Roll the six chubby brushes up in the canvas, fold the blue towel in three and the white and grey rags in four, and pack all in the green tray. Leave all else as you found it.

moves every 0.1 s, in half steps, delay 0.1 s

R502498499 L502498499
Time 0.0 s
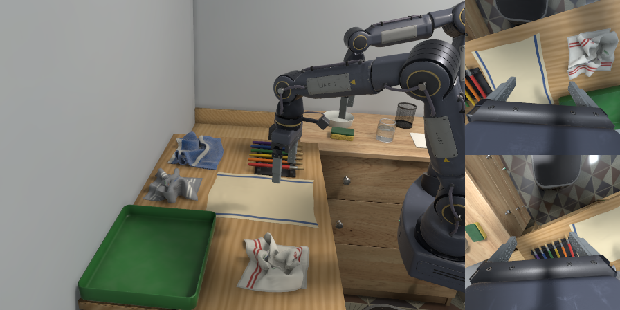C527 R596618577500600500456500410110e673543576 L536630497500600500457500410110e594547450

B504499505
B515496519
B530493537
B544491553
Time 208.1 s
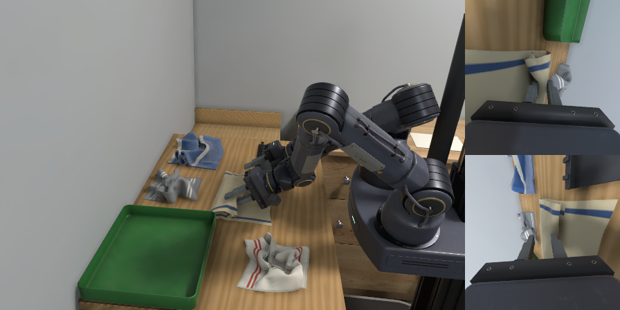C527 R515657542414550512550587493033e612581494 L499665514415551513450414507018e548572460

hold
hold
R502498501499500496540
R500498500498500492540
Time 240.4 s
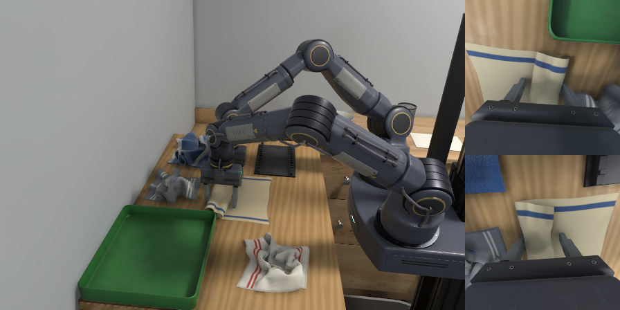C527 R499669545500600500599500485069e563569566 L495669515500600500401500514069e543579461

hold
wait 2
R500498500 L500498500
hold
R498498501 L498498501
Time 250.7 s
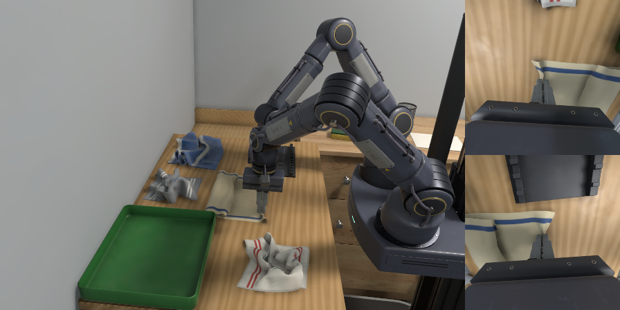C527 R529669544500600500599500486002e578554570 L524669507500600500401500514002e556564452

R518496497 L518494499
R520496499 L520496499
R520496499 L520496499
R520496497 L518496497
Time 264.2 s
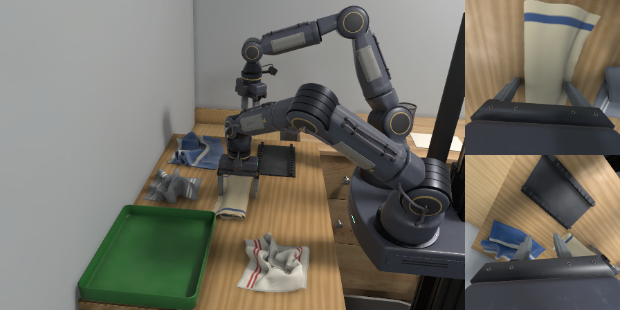C527 R518631591500600500560500420044e593548584 L507670529500600500401500515094e545576470

L502498499500500500500
hold
L502498499500500500497
hold
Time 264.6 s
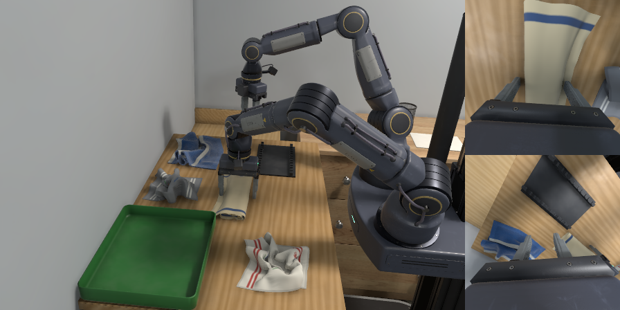C527 R518631591500600500560500420044e593548584 L507670529500600500401500514088e545576470

L502498499500500500497
hold
L501500498500500500497
hold
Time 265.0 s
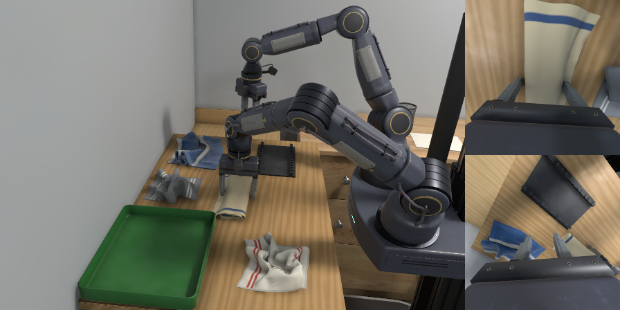C527 R518631591500600500560500420044e593548584 L507670529500600500401500514085e545576470

L501498498500500500497
L500498500
L500498500500500500497
hold
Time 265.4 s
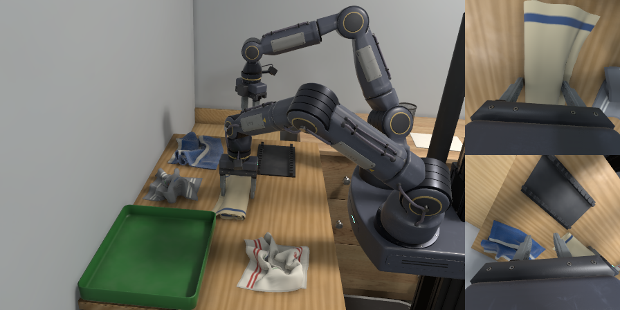C527 R518631591500600500560500420044e593548584 L507670529500600500401500514076e545576470

L504498499500500500497
hold
L502498499501500502497
hold
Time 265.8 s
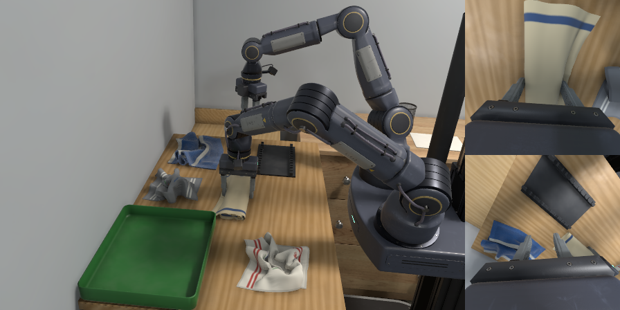C527 R518631591500600500560500420044e593548584 L507670529500600500401500514070e545575470

L502500499500500500497
hold
L502498499500500500497
L501498498
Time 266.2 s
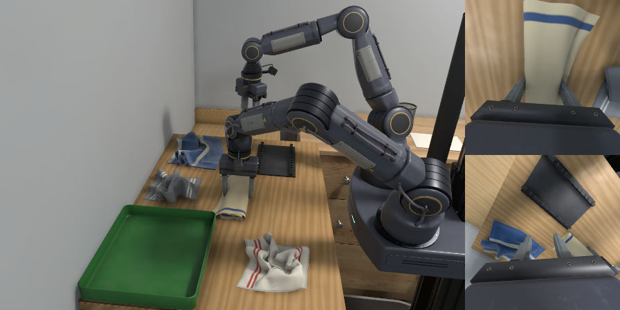C527 R518631591500600500560500420044e593548584 L507670529500600500401500514067e545576470

L501498498500500500497
hold
L502498499500500500497
hold
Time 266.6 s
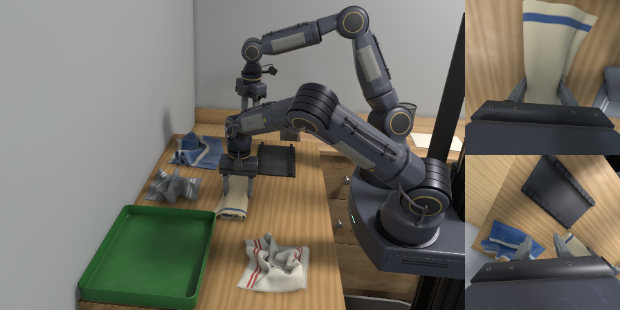C527 R518631591500600500560500420044e593548584 L507670529500600500401500514059e545575470

L502500499500500500497
hold
L502498499500500500497
hold
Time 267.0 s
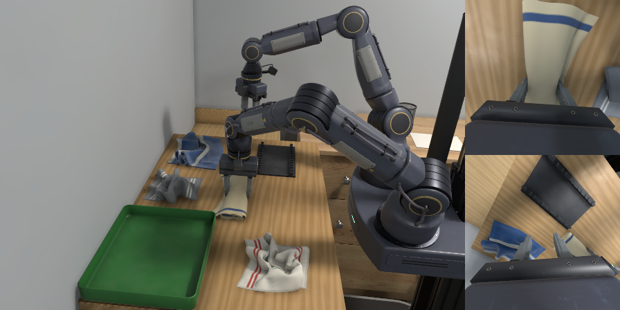C527 R518631591500600500560500420044e593548584 L507670529500600500401500514053e545576470

L502498499500500500497
hold
L501500498500500500497
hold
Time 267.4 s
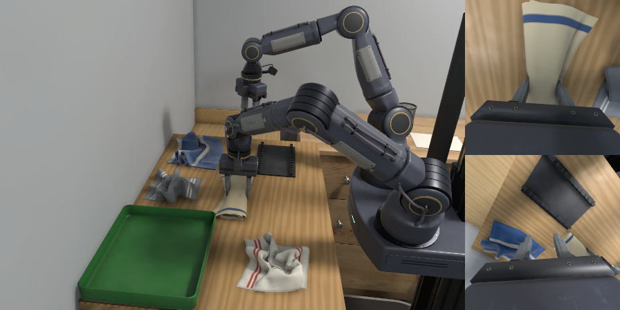C527 R518631591500600500560500420044e593548584 L507670529500600500401500514050e545576470

L502498499500500500497
L502498499
L502498499501500502497
hold
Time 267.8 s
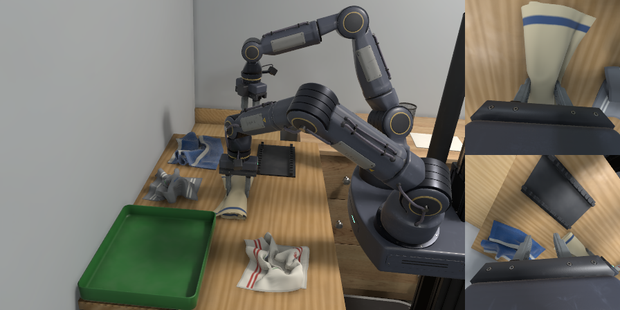C527 R518631591500600500560500420044e593548584 L507670529500600500401500514045e545576470

L502498499500500500497
hold
hold
hold
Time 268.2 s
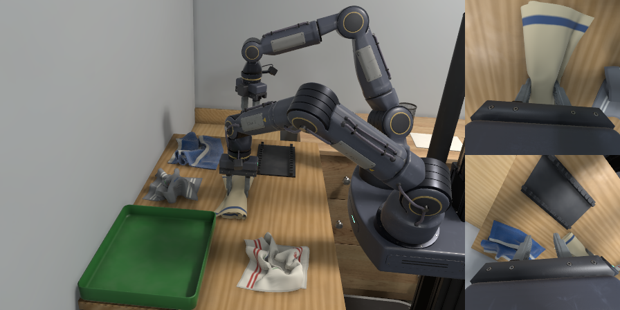C527 R518631591500600500560500420044e593548584 L507670529500600500401500514041e545575470

hold
L501498498500500500497
hold
hold
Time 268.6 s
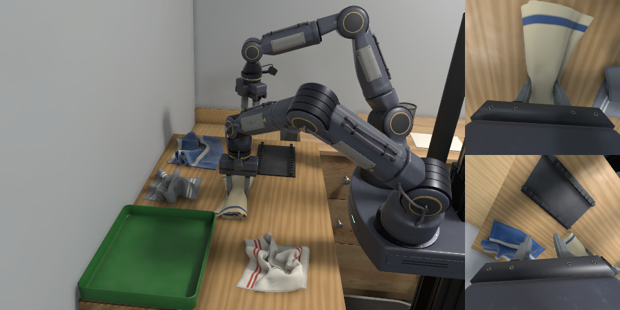C527 R518631591500600500560500420044e593548584 L507670529500600500401500514039e545575470

L502500499500500500497
hold
hold
L502498499500500500495
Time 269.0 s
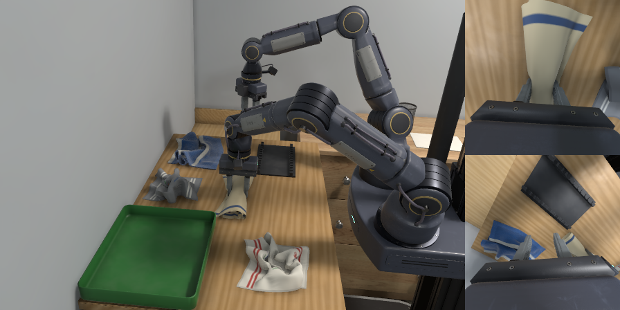C527 R518631591500600500560500420044e593548584 L507670529500600500401500514039e545576470

hold
L502500499501500502495
hold
L501500498500500500495
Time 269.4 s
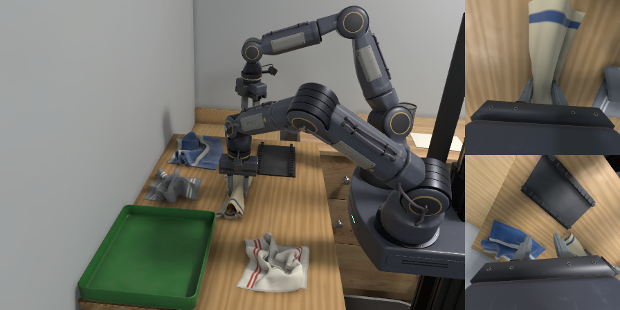C527 R518631591500600500560500420044e593548584 L507670529500600500401500514032e545575470

hold
L501502498500500500495
hold
L502500499
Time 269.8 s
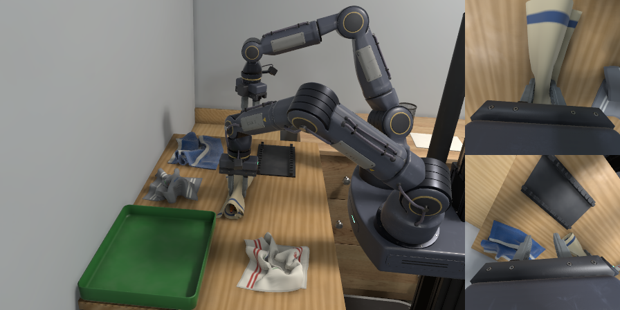C527 R518631591500600500560500420044e593548584 L507670529500600500401500515028e546575470

L502498499
L501496498
L501492498
R502498499 L502488499
L502484499
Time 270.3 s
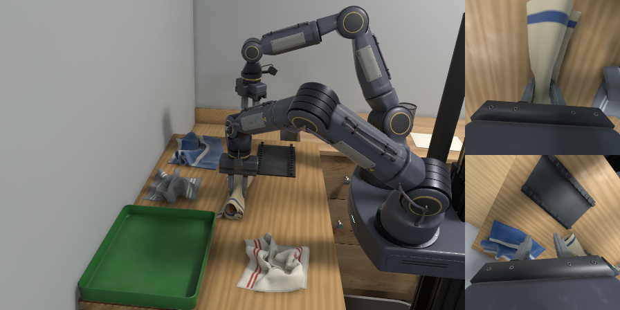C527 R518631591500600500560500420044e593548584 L507669529500600500401500514028e546575470

L502482499
L502482499
L502482499
L502480499
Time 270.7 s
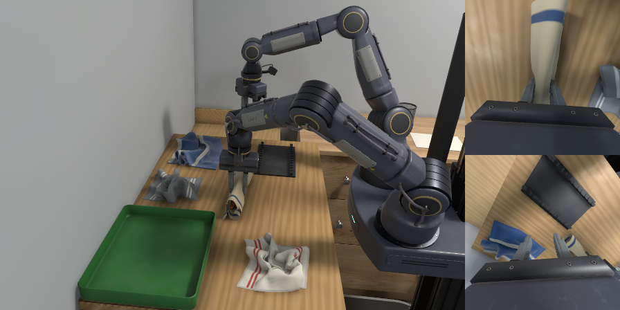C527 R518631592500600500560500420044e593548584 L507666529500600500401500515028e547573470

L502482499
L502484499
L502488499
L502492499
